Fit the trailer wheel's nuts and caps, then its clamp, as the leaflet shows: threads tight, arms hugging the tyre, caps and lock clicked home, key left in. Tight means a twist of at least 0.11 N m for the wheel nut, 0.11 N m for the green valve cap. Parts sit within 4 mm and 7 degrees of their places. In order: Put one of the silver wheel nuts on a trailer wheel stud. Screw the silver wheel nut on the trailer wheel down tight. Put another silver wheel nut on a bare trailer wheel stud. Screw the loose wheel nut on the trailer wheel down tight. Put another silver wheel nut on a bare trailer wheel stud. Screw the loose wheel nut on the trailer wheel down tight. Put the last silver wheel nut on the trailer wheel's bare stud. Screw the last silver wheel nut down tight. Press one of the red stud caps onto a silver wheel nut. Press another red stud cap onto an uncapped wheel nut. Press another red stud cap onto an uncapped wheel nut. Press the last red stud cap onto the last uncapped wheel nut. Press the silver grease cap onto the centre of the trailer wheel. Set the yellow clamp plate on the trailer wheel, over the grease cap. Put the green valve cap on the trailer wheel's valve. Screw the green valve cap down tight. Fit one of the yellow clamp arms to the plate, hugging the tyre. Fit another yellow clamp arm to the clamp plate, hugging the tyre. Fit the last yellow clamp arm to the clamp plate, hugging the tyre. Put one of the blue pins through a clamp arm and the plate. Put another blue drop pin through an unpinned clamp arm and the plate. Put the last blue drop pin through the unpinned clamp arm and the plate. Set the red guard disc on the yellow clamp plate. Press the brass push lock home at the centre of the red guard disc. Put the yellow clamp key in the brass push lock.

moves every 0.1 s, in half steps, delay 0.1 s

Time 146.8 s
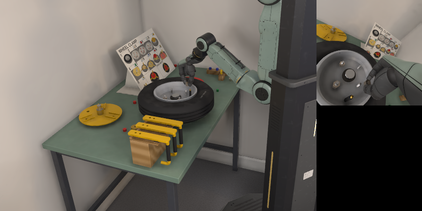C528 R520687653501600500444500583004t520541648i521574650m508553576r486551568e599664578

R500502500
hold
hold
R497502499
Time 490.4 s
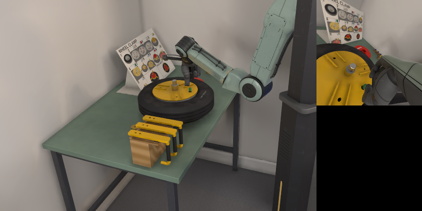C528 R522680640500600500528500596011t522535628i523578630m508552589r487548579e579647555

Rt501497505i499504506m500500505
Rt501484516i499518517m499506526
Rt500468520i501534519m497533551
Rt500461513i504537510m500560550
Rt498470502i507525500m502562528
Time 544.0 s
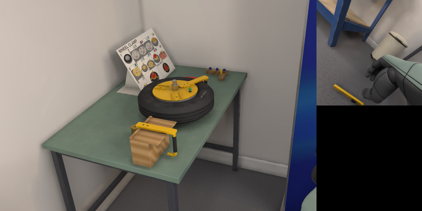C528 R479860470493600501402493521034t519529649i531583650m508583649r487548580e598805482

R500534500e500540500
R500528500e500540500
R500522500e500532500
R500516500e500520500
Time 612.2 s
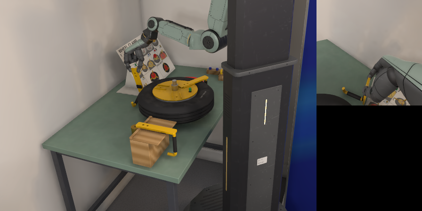C528 R454672680496599489407500536012t520534648i521578649m508554576r486552568e550621621

R487494499502466499500
R485492500502466499500
R485492500502464499500
R486492502503464501500
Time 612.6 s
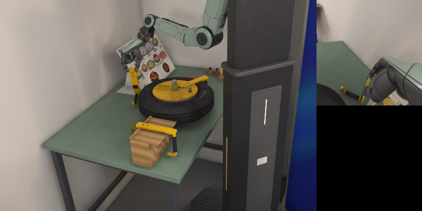C528 R451671680499600490400500509012t520534648i521578649m508554576r486552568e545619627

R485494500504466500500
R485494500504466500500
R486494497503464501500
R487494499503464501500
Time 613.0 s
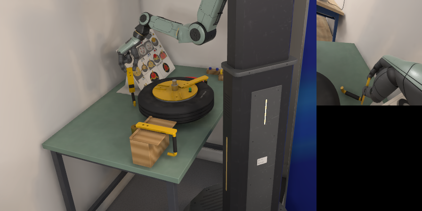C528 R447671680501600493402500482012t521534648i521578649m508554576r486552568e538616634

R487494499503466501500
R487494499503466501500
R488496498503466501500
R491496499503466501500
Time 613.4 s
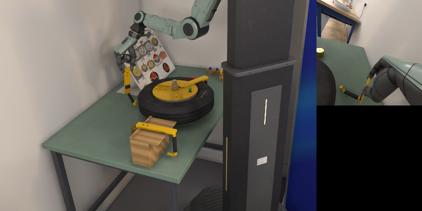C528 R444671680502600496410500456012t521534648i521578649m508554576r486552568e531611640

R491496499503464501500
R491496499503464501500t506537485
R491496499503466501500
R493496499502466504500
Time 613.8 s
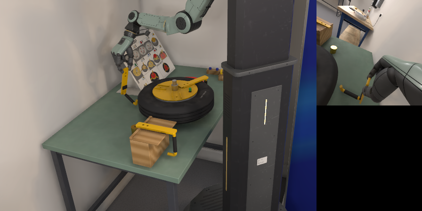C528 R442671680502600498425500433012t521534648i521578649m508554576r486552568e524605646

R496496500502464504500
R496496500501466502500
R496496500500470500500
R497496499502476499500
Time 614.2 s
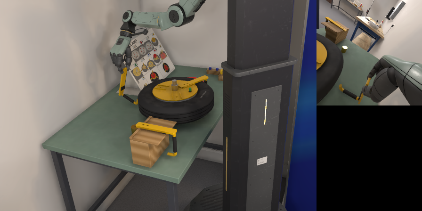C528 R441671680500600499445500416012t522534648i521578649m508554576r486552568e517598652

R497496499503484501500
R501496497501490502500
R509492496501494502500
R515490494502498504500
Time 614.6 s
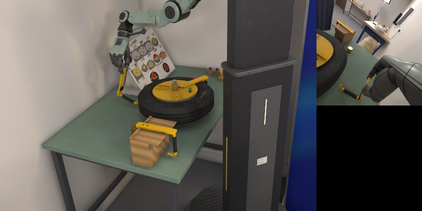C528 R441671679500600500456500410012t522534648i521578649m508554576r486552568e513595654

R520490491503500507500
R527486486505500511500
R532484484509500516500
R538484482510500518500
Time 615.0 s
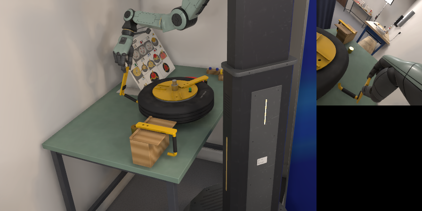C528 R446668677491599505456500410012t523534648i521578649m508554576r486552568e523605646

R543486479509500520500
R544488477509500520500
R548490475510500519500t503536485
R548492475510500519500
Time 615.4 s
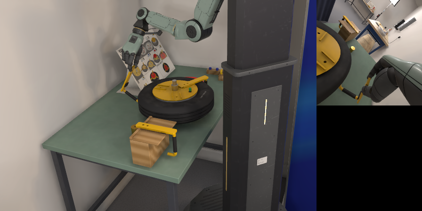C528 R455666673476596512456500410012t523534648i521578649m508554576r486552568e538615635

R549496477509500520500
R547498478508500518500
R530498485505500511500
R512498493
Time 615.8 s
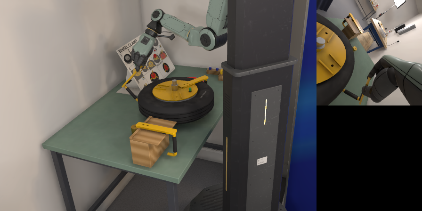C528 R463666669464592517456500410012t523534648i521578649m508554576r486552568e549620626

hold
hold
hold
R516496491506500508500t502536485
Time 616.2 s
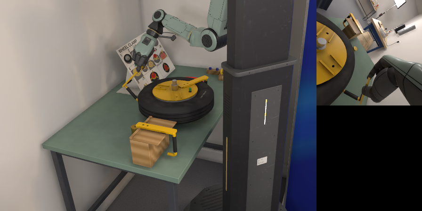C528 R463666669464592518456500410012t523534648i521578649m508554576r486552568e551620624

R529498486510500518500
R543504477509500522500
R548508475513500525500
R551510476514500527500
